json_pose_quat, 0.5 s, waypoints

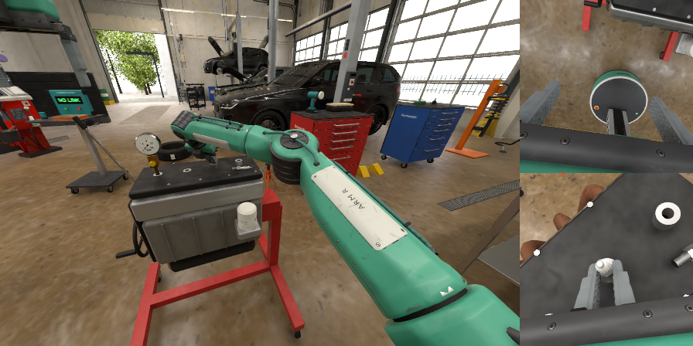R 845 -52 38, 47 -33 -82, -56 -83 0, 16. L 615 237 336, 0 0 -100, 0 -100 0, 110. Camera 143 -28 335, 84 -28 -47, -32 -95 0
{"right": {"position": [0.845, -0.052, 0.038], "rotation": [0.091, 0.911, -0.281, 0.287], "gripper": 0.016}, "left": {"position": [0.615, 0.237, 0.336], "rotation": [0.001, 1.000, 0.000, -0.001], "gripper": 0.110}}

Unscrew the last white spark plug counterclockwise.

{"right": {"position": [0.841, -0.057, 0.040], "rotation": [-0.028, 0.951, 0.081, 0.296], "gripper": 0.000}, "left": {"rotation": [-0.001, 1.000, 0.000, -0.001]}}
